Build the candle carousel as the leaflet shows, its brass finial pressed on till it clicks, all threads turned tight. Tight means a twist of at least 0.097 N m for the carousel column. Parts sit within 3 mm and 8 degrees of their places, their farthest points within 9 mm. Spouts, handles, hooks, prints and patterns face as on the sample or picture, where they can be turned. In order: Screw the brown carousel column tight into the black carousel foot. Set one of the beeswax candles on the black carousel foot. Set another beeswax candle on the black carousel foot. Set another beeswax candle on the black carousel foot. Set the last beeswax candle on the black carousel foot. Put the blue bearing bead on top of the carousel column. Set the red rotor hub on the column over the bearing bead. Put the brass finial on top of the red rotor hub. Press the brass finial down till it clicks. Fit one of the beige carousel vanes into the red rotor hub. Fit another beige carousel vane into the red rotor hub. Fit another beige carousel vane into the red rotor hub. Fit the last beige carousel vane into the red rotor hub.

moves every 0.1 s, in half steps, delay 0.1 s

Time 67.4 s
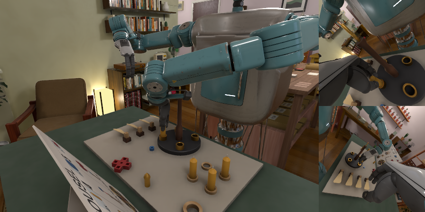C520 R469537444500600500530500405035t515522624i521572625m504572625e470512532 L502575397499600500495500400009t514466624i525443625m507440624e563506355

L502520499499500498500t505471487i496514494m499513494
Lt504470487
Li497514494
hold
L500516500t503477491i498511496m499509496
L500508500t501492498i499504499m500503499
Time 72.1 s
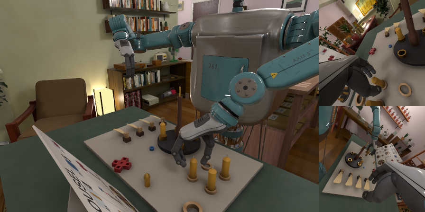C520 R469537444500600500530500405035t515522624i521572625m504572625e470512532 L521578351500600500600500495036t515479624i524428625m506427626e605491333

L500506500e502512499
L500504500e502510499
Le502508499
hold
hold
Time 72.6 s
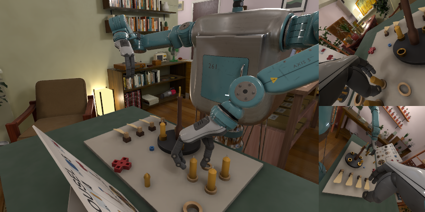C520 R468537444500600500530500405035t515522624i521572625m504572625e470512532 L521579351500600500600500495036t515479624i524428625m506427626e605494333

L500500500t500499500i500501500m500502500
Lt500495500i500505500m500505500
Lt500495500m500505500
Lt500495500i500505500m500505500
Lt500496500i500505500m500505500
Lt500496500i500505500m500505500
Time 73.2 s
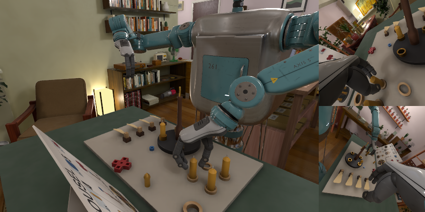C520 R469537444500600500530500405035t515522624i521572625m504572625e470512532 L521579351500600500600500495024t515473624i524434625m506434626e605494333

Lt500496500i500505500m500505500
Lt500496500i500505500m500506500
Lt500496500i500505500m500506500
Lt500496500i500506500m500506500
Lt500498499i499502499m500502499
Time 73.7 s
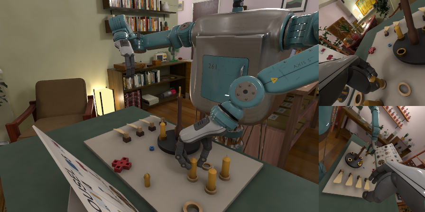C520 R469537444500600500530500405035t515522624i521572625m504572625e470512532 L521579351500600500600500495013t515469625i524441626m506442626e605494333

Lt501486495i498506497m500506496
Lt502474490i497510496m500511494
Lt503469487i497514495m499514493
Lm499514493
L500490500t503472488i498516494m499515492
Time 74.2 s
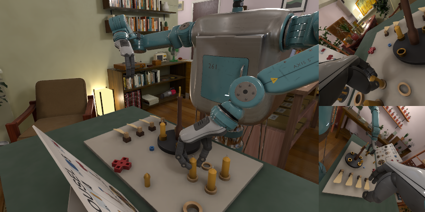C520 R469537444500600500530500405035t515522624i521572625m504572625e470512532 L521579351500600500600500495010t516466624i523441626m506442625e605494333

L500474500t502477491i498514495m500513494e512494500
L492464510t501481493i498511496m500511495e507494500
L479462523
L463458541
L447452558
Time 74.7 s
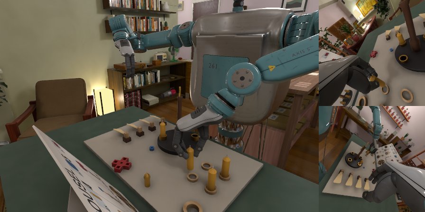C520 R469537444500600500530500405035t515522624i521572625m504572625e470512532 L517570356500600500600500495010t516467624i524441626m507442626e604491333

L444448571
L445448577e432472523
L448452582e435470526
L453454586e436472530
L461460590e435474536
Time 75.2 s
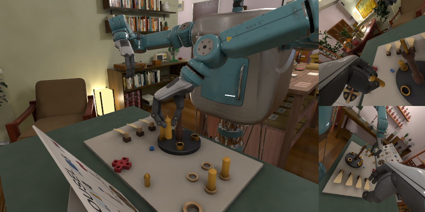C520 R468537444500600500530500405035t515522624i521572625m504572625e470512532 L503557377500600500600500495010t516467624i524441626m507442626e587484340

L470466596
L487480597
L506494592t502478492i497512495m499512494
L528512582500498500500t502475490i497514494m499513493
L546528570t503472488i497515494m499515492
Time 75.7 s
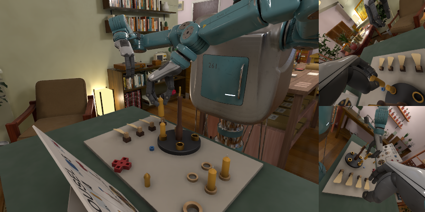C520 R468537444500600500530500405035t515522624i521572625m504572625e470512532 L502553401500600500600500496010t516467624i524441625m507442626e574482348

L560546554e487526502
L564558539i497515494m498515492e490532499
L553556523e495538496
L534544511
L518532505t502477491i497513495m500513494
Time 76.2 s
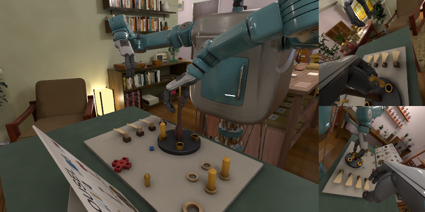C520 R469537444500600500530500405035t515522624i521572625m504572625e470512532 L516566410500600500600500496009t516466624i524442625m505442625e571490348

L506522501t501481493i498510496m500510495
L502514499
hold
L500502500
hold
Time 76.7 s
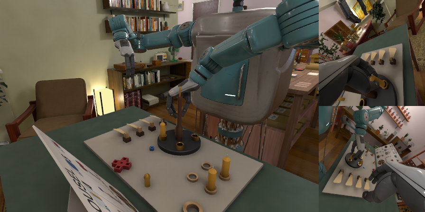C520 R469537444500600500530500405035t515522624i521572625m504572625e470512532 L517569411500600500600500496009t516466624i525442625m506442625e571493348

hold
L498508501
L497516502
L498520501
L500520500
L502520499
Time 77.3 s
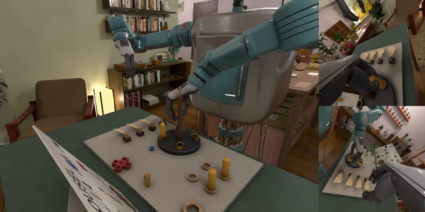C520 R469537444500600500530500405035t515522624i521572625m504572625e470512532 L517573411500600500600500496009t516466624i525442625m506442625e570497348

L503522498t502479493i497511496m500511495
L503524498t502477491i497513495m500513494
L503522501t502474489i497514494m500514493
L504518499t503472488
Lm499514493
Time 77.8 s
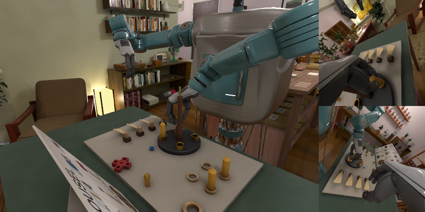C520 R469537444500600500530500405035t515522624i521572625m504572625e470512532 L517575411499600500600501496009t516467624i525443625m507442625e571499348

L503518501t503471487i496513495
hold
L502516499t502478492i497510497m500511495
L502508499t501492498i499504499m500504499e497496502
L502500499t500501500i501500500m500499500
L500498500t500501500i500499499m500499500
Lt500502500m500498500
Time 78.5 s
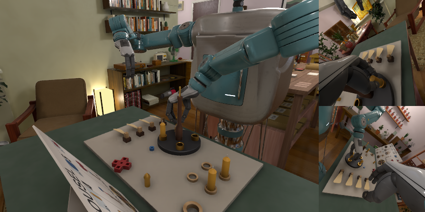C520 R468537444500600500530500405035t515522624i521572625m504572625e470512532 L517575411500600500600500496012t516468624i526441625m506441625e570498348

Lt500502500i500498500m500498500
Lt500505500i500494500m500493500
Lt500510500i501487500m500486499
L499496498t500508500i499489500m500489500
L500482500
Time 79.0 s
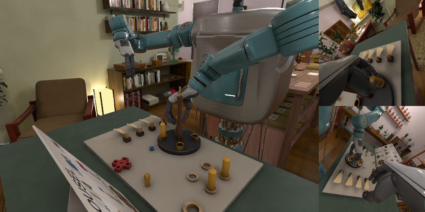C520 R469537444500600500530500405035t515522624i521572625m504572625e470512532 L517575411500600500600500496030t516476624i526431625m506431625e570498348

L500462500
L500434500
L501412497i499500500e518426498
L499398491e528412499
L496396483e538418499
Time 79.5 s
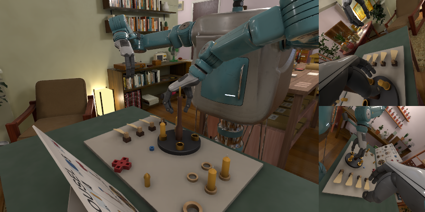C520 R469537444500600500530500405035t515522624i521572625m504572625e470512532 L517559410500600500600500496037t516479624i524427625m506427625e574483347

L496400469e552428492
L496410454
L501432440
L507458431
L517486417
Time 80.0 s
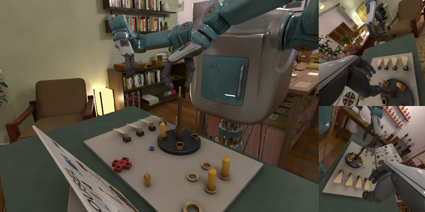C520 R469537444500600500530500405035t515522624i521572625m504572625e470512532 L516536399500600500600500496037t516479624i524427625m506427625e590471343

L525508407
L535530408e580530469
L541546413
L543556419
L546564424
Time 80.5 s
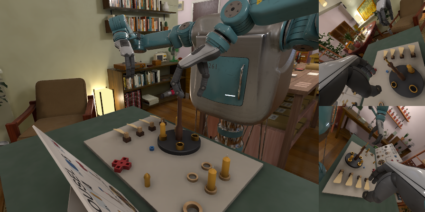C520 R469537444500600500530500405035t515522624i521572625m504572625e470512532 L524542375500600500600500496037t516479624i524427625m506427625e611480335

L549568429
L551568435
L550568441e564536499
L548564449e553530504
L539550460e541522504
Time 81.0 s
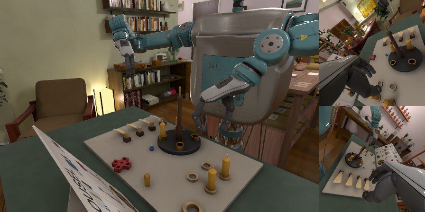C520 R469537444500600500530500405035t515522624i521572625m504572625e470512532 L537560357500600500600500496037t516479624i524427625m506427625e628492333

L528536474
L516524485
L509512492
L507506496
L503504498
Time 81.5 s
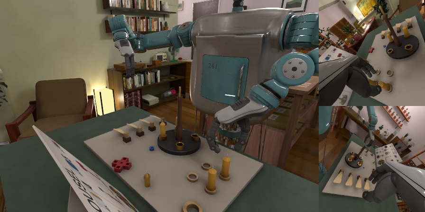C520 R469537444500600500530500405035t515522624i521572625m504572625e470512532 L543568352500600500600500496037t516479624i524427625m506427625e633495334

hold
hold
hold
L500516500500502500500
L500534500
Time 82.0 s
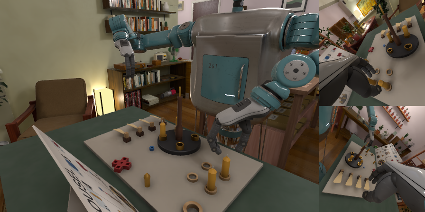C520 R469537444500600500530500405035t515522624i521572625m504572625e470512532 L543569352500600500600500496037t516479624i524427625m506427625e633495334

L500542500
L498538501
L498530501
L500518500
L499510498
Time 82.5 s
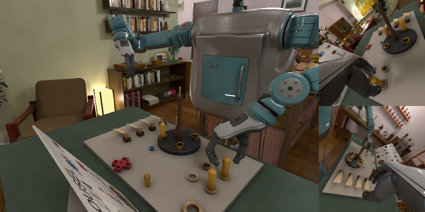C520 R469537444500600500530500405035t515522624i521572625m504572625e470512532 L543578352500600500600500495037t516479624i524427625m506427625e630499333

L500506500
L500502500
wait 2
Lt500496500i500504500m500505500
hold
Lt499496500m500505500
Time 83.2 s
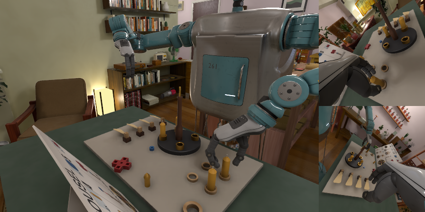C520 R469537444500600500530500405035t515522624i521572625m504572625e470512532 L543579352500600500600500495031t516476624i524430625m506431625e630500333

Lt499497500i500504500m500505500
Lt500497500m500505500
Lt500497500i500503500m500505500
Lt500497500i500504500m500505500
Lt500497500m500505500
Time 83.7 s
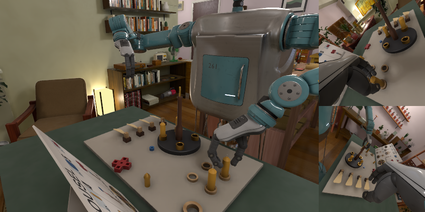C520 R469537444500600500530500405035t515522624i521572625m504572625e470512532 L543579352500600500600500495020t515472624i524435625m506438625e630500333

Lt500497500i500504500m500505500
Lt500496500i500504500m500505500
Lt500501500i500504500
Li500504500m500500499
Li500504500
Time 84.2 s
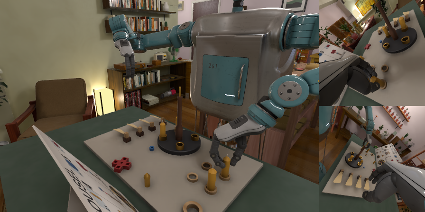C520 R469537444500600500530500405035t515522624i521572625m504572625e470512532 L543579352500600500600500495015t515471624i524441625m506443626e630499333

Li500504500
Lt500493499i500501499m500503499
Lt501483495i499505497m500508497
Lt501484496i499505498
Lt502484495i498507497m500508497
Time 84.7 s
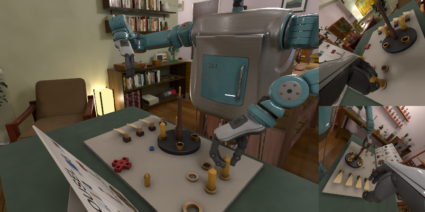C520 R469537444500600500530500405035t515522624i521572625m504572625e470512532 L543579352500600500600500495011t515469624i524442625m506444625e630500333

L500492500t502482494i498509497m499509496
L500476500t502480493i498510496m499510495
L496468505
L487472516
L469476533e465488494
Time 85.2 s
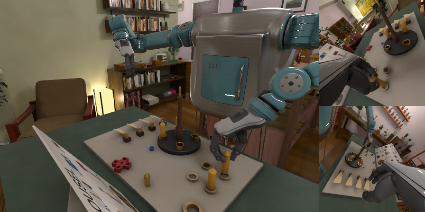C520 R469537444500600500530500405035t515522624i521572625m504572625e470512532 L542573353500600500600500495010t515468624i524442625m506444625e630497333

L450480552e435492492
L437482568e416496493
L429484578e402500497
L429486578e400500504
L431488574e404504510
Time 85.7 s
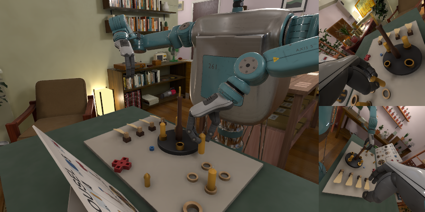C520 R469537444500600500530500405035t515522624i521572625m504572625e470512532 L526569371501600500600499495010t515468624i524442625m506444625e608496332

L442490565e416502514
L457496547
L474502529
L489508512
L497510502
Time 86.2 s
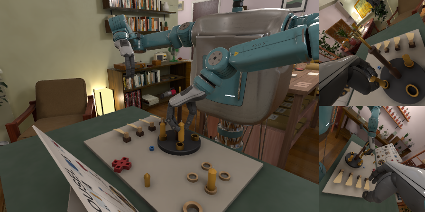C520 R469537444500600500530500405035t515522624i521572625m504572625e470512532 L516568382501600500600499495010t515468624i524442625m506444625e593497335

L500508500
hold
L500502500
hold
hold
hold
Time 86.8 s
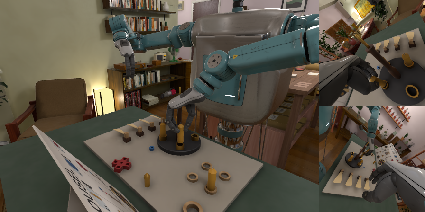C520 R469537444500600500530500405035t515522624i521572625m504572625e470512532 L516569382500600500600500495010t515468624i524442625m506444625e593498336

L500508500
L500516500
L500520500
L500520500
L501520502
L503520501t503480493i497511496m499511494
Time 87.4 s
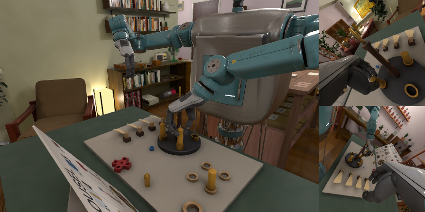C520 R469537444500600500530500405035t515522624i521572625m504572625e470512532 L515573382500600500600500495010t515468624i524442625m506444625e593502336

L503522501t503477491i497512495m499513493
L503520501t504474490i497514495m499514493
L503518501t504472489i497514494
hold
hold
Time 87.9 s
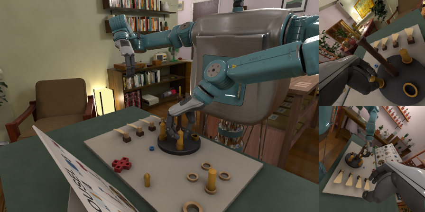C520 R469537444500600500530500405035t515522624i521572625m504572625e470512532 L515575382499600500600501495009t515468624i523443625m505445624e593503336

L502508499t502486496i499507498m500507497
L501500497t501500500i501500500m501500500
L499498498t500501500i501499500m500499500
Lt500501500i500499500m500498500
Lt500501500i500498500m500498500
Lt500502500i500497500m500497500
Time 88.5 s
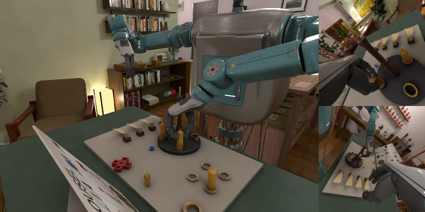C520 R469537444500600500530500405035t515522624i521572625m504572625e470512532 L515575382500600500600500495014t515471624i524440625m505443625e593503336

Lt500508500i500490500m500488500
L500496500t500510500i500489500m501487500
L500482500t500506500m501489500e500482500
L500466500m501495501e502468499
L502456499
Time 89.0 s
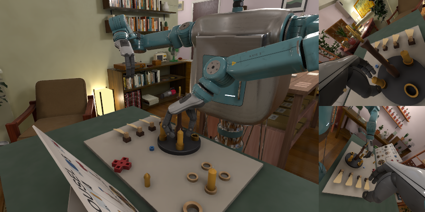C520 R469537444500600500530500405035t515522624i521572625m504572625e470512532 L515571382500600500600500495036t515479624i524429625m506429625e593499336

L501454494i500499500
L507466478
L517484460
L526500435
L532506414
